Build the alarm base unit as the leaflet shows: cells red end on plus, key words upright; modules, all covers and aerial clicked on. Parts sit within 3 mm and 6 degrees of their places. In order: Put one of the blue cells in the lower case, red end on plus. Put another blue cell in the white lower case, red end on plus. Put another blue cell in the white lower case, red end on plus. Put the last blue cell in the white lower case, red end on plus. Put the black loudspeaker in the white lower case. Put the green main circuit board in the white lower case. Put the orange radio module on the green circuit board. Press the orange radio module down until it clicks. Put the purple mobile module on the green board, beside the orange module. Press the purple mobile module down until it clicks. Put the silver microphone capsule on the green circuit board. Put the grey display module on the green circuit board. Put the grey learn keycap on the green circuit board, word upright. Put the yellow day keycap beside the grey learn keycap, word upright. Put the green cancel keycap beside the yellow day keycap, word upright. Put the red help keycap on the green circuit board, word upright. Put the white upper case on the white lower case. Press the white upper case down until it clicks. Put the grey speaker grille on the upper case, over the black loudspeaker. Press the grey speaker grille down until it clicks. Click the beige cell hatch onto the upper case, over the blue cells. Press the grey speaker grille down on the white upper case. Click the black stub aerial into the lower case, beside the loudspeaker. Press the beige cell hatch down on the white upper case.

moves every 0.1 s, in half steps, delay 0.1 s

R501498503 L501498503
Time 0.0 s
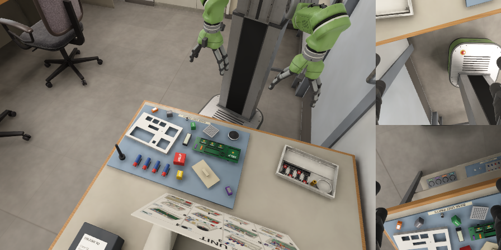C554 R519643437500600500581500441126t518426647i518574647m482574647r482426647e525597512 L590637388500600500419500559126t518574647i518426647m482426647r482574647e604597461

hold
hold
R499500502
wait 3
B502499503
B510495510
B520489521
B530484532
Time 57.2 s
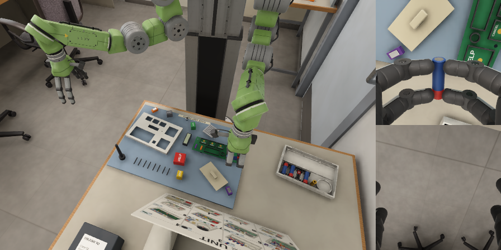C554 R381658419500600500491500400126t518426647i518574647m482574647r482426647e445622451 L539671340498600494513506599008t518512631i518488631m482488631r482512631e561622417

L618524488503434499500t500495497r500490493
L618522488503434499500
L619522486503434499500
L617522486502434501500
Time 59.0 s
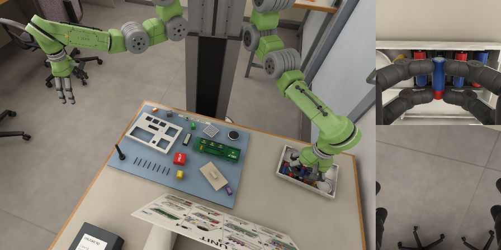C554 R381658419500600500491500400126t518426647i518574647m482574647r482426647e445622451 L599685333501600500413500549008t518512631i518488631m482488631r482512631e579622408

hold
hold
hold
L502506501499500502500
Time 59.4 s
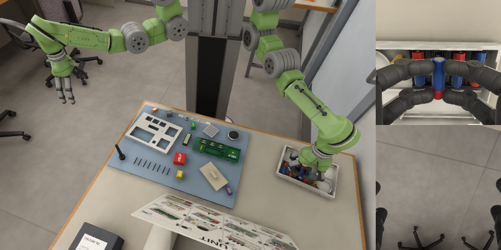C554 R381658419500600500491500400126t518426647i518574647m482574647r482426647e445622451 L599685333501600500413500549008t518512631i518488631m482488631r482512631e579622408

L502514501
L501516503497498501500
L501514503
L501512503
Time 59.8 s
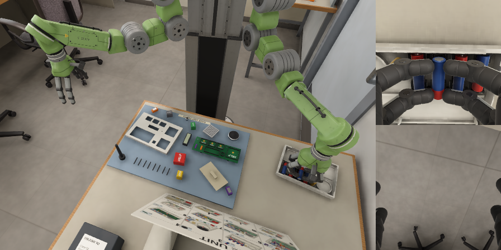C554 R381658419500600500491500400126t518426647i518574647m482574647r482426647e445622451 L599688333500600499413500549008t518512631i518488631m482488631r482512631e579623408

L500508500
L500504500
L500504500
L500504500
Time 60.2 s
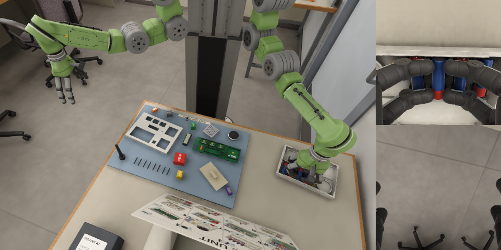C554 R381658419500600500491500400126t518426647i518574647m482574647r482426647e445622451 L599690333500600499413500549008t518512631i518488631m482488631r482512631e579624408

L499504502t500496498i500507496m500507496r500492495
L499504502t500499500i500502499m500503499r500497499
Lt500501500i500499500m500499500r500501500
L501502503t500502500i500498500
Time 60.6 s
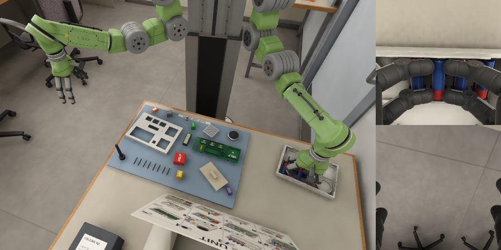C554 R381658419500600500491500400126t518426647i518574647m482574647r482426647e445622451 L599690333500600499413501549008t518512631i518488631m482488631r482512631e579624408

L501498503t500503500i500497500m500497500r500503500
Li500497500
Lm500497500
hold
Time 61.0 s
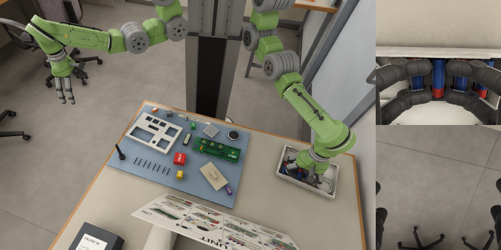C554 R381658419500600500491500400126t518426647i518574647m482574647r482426647e445622451 L599690333500600499413500549014t518515631i518485631m482486631r482515631e579624408

Lr500501500
hold
L500494500
L500486500
